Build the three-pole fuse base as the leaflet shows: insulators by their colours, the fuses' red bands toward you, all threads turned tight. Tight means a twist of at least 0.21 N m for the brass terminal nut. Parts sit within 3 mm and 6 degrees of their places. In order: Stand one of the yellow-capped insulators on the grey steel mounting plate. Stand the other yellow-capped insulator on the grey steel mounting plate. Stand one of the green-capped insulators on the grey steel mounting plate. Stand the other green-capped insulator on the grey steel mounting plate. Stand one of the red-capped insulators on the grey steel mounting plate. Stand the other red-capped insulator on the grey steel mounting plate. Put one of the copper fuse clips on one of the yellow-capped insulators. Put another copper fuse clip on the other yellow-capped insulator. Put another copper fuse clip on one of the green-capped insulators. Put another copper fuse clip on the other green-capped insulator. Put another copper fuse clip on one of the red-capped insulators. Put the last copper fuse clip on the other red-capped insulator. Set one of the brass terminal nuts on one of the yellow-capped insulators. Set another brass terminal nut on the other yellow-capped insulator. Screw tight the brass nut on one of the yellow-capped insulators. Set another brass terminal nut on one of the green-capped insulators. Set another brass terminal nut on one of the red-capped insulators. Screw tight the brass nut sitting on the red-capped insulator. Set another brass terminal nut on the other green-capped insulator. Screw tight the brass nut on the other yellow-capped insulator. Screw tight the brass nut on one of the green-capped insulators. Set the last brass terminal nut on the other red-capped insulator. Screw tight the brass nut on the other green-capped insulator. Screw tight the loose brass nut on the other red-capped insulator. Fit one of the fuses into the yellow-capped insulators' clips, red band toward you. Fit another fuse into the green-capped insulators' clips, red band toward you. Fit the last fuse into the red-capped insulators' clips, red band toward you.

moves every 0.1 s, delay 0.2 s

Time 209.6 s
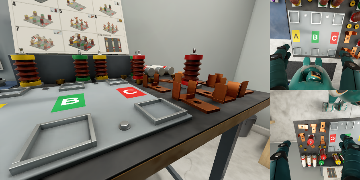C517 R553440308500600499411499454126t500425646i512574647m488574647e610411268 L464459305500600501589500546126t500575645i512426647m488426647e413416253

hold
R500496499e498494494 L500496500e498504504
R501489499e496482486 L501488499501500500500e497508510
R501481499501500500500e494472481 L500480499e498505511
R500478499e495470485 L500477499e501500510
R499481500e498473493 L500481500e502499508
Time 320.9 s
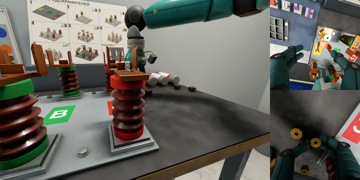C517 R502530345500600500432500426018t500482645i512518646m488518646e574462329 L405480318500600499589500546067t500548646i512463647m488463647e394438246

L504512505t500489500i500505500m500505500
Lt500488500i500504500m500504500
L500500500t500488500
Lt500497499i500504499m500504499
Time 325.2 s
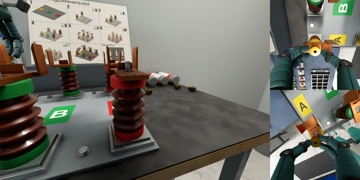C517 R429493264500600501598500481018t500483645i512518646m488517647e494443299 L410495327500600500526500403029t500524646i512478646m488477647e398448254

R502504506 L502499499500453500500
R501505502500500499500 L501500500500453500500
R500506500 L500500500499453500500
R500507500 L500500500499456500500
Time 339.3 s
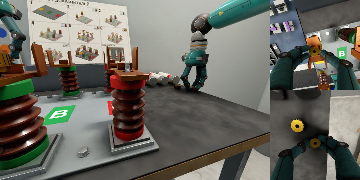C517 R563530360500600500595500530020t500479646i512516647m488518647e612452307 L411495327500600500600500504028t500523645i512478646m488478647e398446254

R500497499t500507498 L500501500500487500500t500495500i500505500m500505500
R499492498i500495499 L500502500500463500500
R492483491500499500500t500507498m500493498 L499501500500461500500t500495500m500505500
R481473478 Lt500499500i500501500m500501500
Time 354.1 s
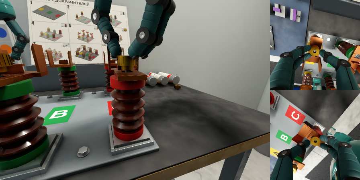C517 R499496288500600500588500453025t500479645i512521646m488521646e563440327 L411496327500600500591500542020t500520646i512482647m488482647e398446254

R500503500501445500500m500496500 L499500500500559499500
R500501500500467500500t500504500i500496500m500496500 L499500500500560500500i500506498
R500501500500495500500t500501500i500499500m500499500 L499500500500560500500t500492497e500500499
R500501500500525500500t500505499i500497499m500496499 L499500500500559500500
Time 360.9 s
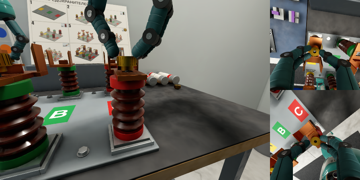C517 R499496288499600500596500474026t500478645i512521646m488522647e563442327 L411496327501600500596499529019t500519645i512483646m488483646e398447254

R500502499500467499500t500501501i500496501m500496500 L499500499500559500500i500506499m500504499
R500501500500495500500t500502499i500499500m500499499 L499501500500559500500t500497500i500504499m500502500
R500500501500525501500t500506498i500497499m500496499 L499502500500559499500
R500501501500548501500t500510496i500495498m500494498e504490497 L499502500500555499500t500498500i500502499
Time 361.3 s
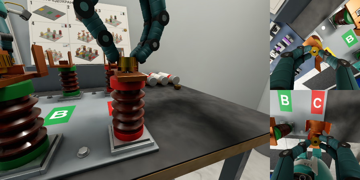C517 R499497288500600500590500544020t500481646i512518646m488518647e561447329 L410496326500600500583500445016t500517644i512483646m488484646e398448254

R500501501500558501500t500507498i500497499m500496499 L499502500500533500500t500499500i500501500m500501500
R500500501500559501500i500497499m500495499 L500501500500505500500t500501499i500499500m500499500
R500500501499559501500t500507498i500496499e502487495 L500498500500475500500t500502499i500498500m500497500
R501500501499559501500t500506498i500497499 L500496500500452500500t500504500i500496500m500496500
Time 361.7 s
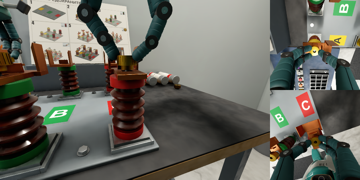C517 R499497288499600500599501487018t500482645i512517646m488517646e562443328 L410495326500600500526500403015t500517645i512484646m488484646e397449254

R501500501500559501500 L501497500500442501500i500496500
R501501500500555501500t500504499m500496499 L501500501499441501500t500504500i500496500m500497500e503493500
R500500500500533500500t500501500i500499500m500499500 L501502501500441500500t500503500i500497500m500497500
R500499500500505500500t500499500i500501500m500501500e500495498 L500503501500440500500t500497501i500504500m500503501
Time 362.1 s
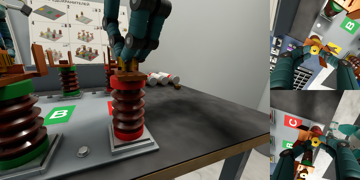C517 R499497288500600500553501415017t500483645i512517646m488517647e563438326 L410495326500600500575500434022t500520645i512481646m488481646e398448254

R500497500500475499500t500498500i500502500m500502500 L499503501500440500500t500497501
R500496500500452499500t500497500i500504500m500504500 L500503501500446500500
R499498500500442499500t500496500m500504500 L500502500500468501500i500500499m500501500
R499499500500441499500i500503500 L500501500500495500500t500496498i500501499m500502498
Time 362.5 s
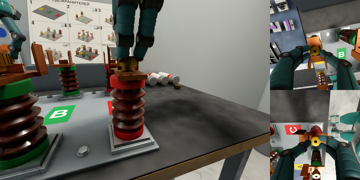C517 R499496288500600501541501409020t500482645i512518646m488519647e564436326 L410496327501600500598499518021t500520645i512481646m488481647e398446254

R500502499500441499500t500497500i500502500e498509503 L500500500500525500500t500493497i500503499m500504498
R500504499500441499500t500504500i500496500m500494499 L500500499500548500500i500505499
R500504500500441499500 L500500499500557500500m500504499
R500503500500445499500 L499501499500559499500t500497499i500503499
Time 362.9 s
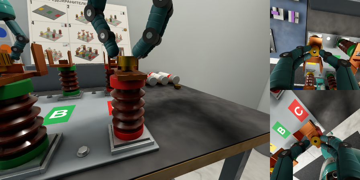C517 R499496288500600500597500474027t500478645i512521646m488522647e562441327 L411496327501600500596500529019t500518645i512483646m488483646e398446254

R500501500500468500500t500501500i500501500m500499500 L499502500500560499500
R500501500500495500500t500504498i500499499m500498499 L500502500500560500500t500498500
R500501501500525500500t500507497i500496498m500495498 L500502499500559500500i500502500
R499500501500548501500t500510496i500493498m500494498e504488497 L500502500500555500500
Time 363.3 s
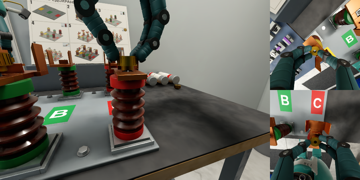C517 R499497288500600499590501544020t500480646i512518646m488518646e561447329 L410496327501600500583500445013t500515643i512484645m488486645e397448254

R500500501500557501500 L500502501500533500500t500502501i500499500m500499500
R500500501500559501500t500505499i500497500m500496499 L501502500500505500500t500506502i500496501m500495501
R500500501500559501500e503487496 L500500500499474500500t500510502i500493501m500492501
R501500501500559501500i500497499 L500497500499452500500t500510502m500492501
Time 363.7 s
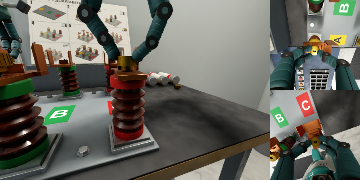C517 R499497288499600500599501487017t500483644i512517646m488517646e562443328 L410495326500600500526500403011t500514643i512485646m488486645e397449254

R501500501500559501500 L501497501500443500500t500507501
R501501500499555501500t500503499i500497499m500496499 L501499501500441500500t500503500i500498500e501494499
R500500500499532501500t500501500i500499500m500499500 L500502501500441501500t500501500
R500499500500505500500t500499500i500501500m500501500 L501504501500441501500t500496500i500504500m500504500
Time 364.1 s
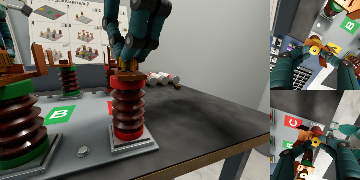C517 R499497288500600501552501415017t500483645i512517646m488517646e563438326 L410495326500600499575499434027t500523645i512479646m488478646e398448254

R500498500500475499500t500498500i500503500m500503500 L500505500500441500500i500505500
R499496500500452499500t500497500i500504500m500504500e499505502 L500503500500445500500t500495500
R499497500500443499500t500497500 L500501500500467500500t500495500i500505500m500504500
R500499499500442499500t500497500i500503500 L500500500500496500500t500499500i500501500m500499500
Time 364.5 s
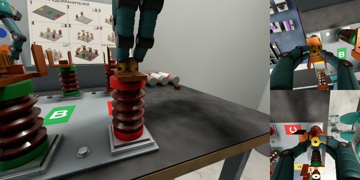C517 R499497288500600500542500409020t500481645i512518646m488518646e563438326 L410496327500600500599500517024t500521645i512480647m488480646e398447254

R500502500500441499500t500497500 L500500500500525500500t500497499i500503499m500502499
R500504500501441499500t500504500i500497500m500496500e497512504 L500501500500548500500t500494497i500505498m500505498
R500504499501441499500t500504500m500495500e497511504 L500501499500557500500t500492497i500506498
R500502499500445499500m500495500e496511503 L500500499500559500500t500492497i500507498m500505499
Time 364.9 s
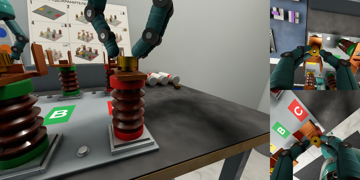C517 R499496288500600500597500474026t500478645i512522646m488521647e562442328 L410496327500600500596500529021t500520646i512482647m488481646e398447254

R500501500500467500500t500499500i500496500m500496500 L500500499500560499500i500507498
R500501500500495500500t500501500i500500501m500499500 L499502500500560499500t500498500i500504499m500501500
R500501501500525500500t500505499i500498500m500497499 L499503500500559500500t500500501
R499501501500548501500t500510497i500496498m500495498 L500503499500554500500t500501501i500501500
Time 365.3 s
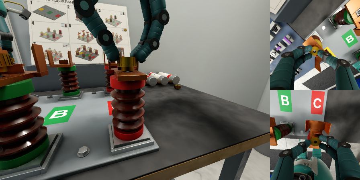C517 R499497288499600500590501544020t500481645i512518646m488517647e561447329 L410496326500600500583500445011t500513643i512485646m488486645e398448254

R499500501500557501500t500509497e505487497 L500503499500533500500t500501500i500499500
R500500501500558501500t500507497 L499502500499505500500i500498500e501497499
R501500501500559501500t500505498i500497499 L500500500499475500500t500503500i500497500m500498500
R501500501499556501500 L500497500500457500500t500504500i500496500m500497500
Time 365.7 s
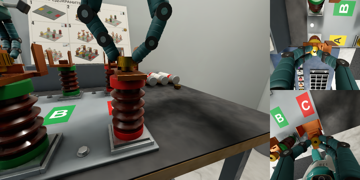C517 R499497288500600500599501487018t500482645i512517646m488517647e562443328 L410495326500600500526500403009t500512643i512486646m488485645e397449254

R500500500499535501500t500505498 L500497500500468500500t500504500i500495500m500497500
R500500500500512500500 Lt500504501i500495501m500497501
Lt500505502i500496501m500496501
R500500500500500500500 L500499500500500500500t500506502i500497501m500496501
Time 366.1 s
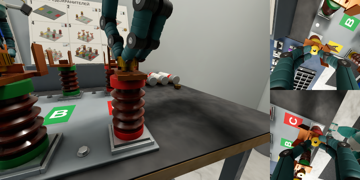C517 R499497288500600500565500424018t500482645i512517646m488517647e563439327 L410495326500600500563500423016t500516643i512482645m488483645e398447254

hold
R500501500500504500500 L500500500500496500500
R500501500500525500500 L500501501500476500500t500502501i500499500m500498501
R500500500500542501500t500503499i500498500m500496499e501490496 L500501501500455501500
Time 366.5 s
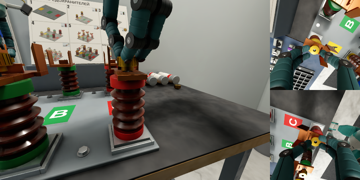C517 R499497288500600500563501423017t500483645i512517646m488517646e563439327 L410494326500600499565499424025t500521645i512479646m488479646e398447254

R500500500500530501500t500501500i500499500m500499500 L501501500500445501500
R500499500500505500500t500499500i500501500m500501500 L501502500500443500500
R500497500500475499500t500498500i500502500m500502500 L499503501500443500500
R500496500500456499500t500497500i500504500m500504500 L499503501500447500500
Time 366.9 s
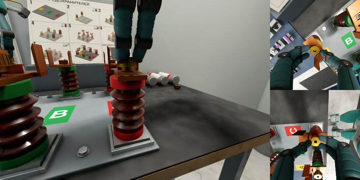C517 R499497288500600501527501404018t500483645i512517646m488517647e563437326 L411495327500600500595500470028t500523646i512478646m488478647e398447254

R500497500500468500500t500497500i500503500 L500502500500467500500
R500499500500488500500t500497500m500504500 L500500500500488500500
Rt500497500i500502500m500502500 L500500500
Rt500498501
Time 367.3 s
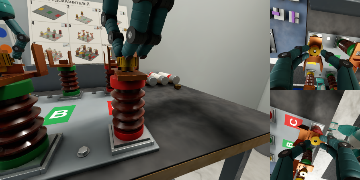C517 R499496288499600500565501424023t500480645i512520646m488520647e563439326 L410496327501600500592499540029t500523646i512478646m488477647e398447254

hold
hold
L501500500
hold
Rt500499500
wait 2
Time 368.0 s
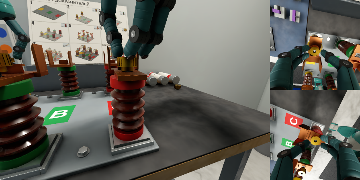C517 R499496288500600501566501425028t500477646i512522646m488522647e563439327 L411496327501600500591499541029t500523646i512478646m488477647e398447254

R500500500500476499500
R500500500500451499500e498509503
R499502500500441499500
R500504499500440499500t500505500i500497501m500496500e498512504
R500504499500441499500i500496501m500495500e497512503 Le501497500
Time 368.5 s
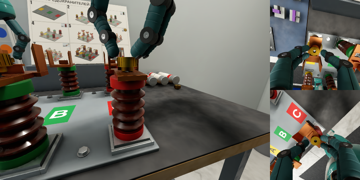C517 R499496288500600500593501463029t500476646i512522646m488522647e563441327 L411496327501600500591499541029t500523646i512478646m488477647e398447254

R500503499500445499500t500505500i500496500m500495500e496512504
R500501500500468500500t500505500i500494500m500495500
R500501500500495500500t500504499i500497499m500498499
R500500501500525500500t500507497i500495498m500496498
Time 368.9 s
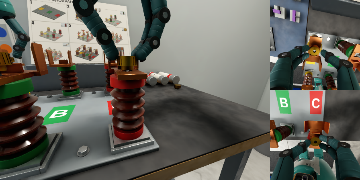C517 R499497288500600500590500543021t500481646i512519647m488518647e561446329 L411495327501600500591499541029t500523646i512478646m488477647e398445253

R500501501500548501500t500510496i500494497m500493497
R500501501500558501500t500506497i500497498m500495498e503487496
R500500501500559501500i500497499
R500500501500559501500
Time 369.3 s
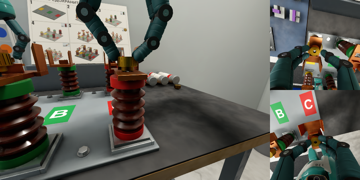C517 R499497288499600500600501498017t500482645i512516646m488517646e562445329 L411496327501600500591499541029t500523646i512478646m488477647e398446254

R501501500500559501500t500503499i500499500m500496499e502489496
R501501500500559501500
R501501500499555501500t500502500m500497499
R500500500499533501500t500501500m500499500
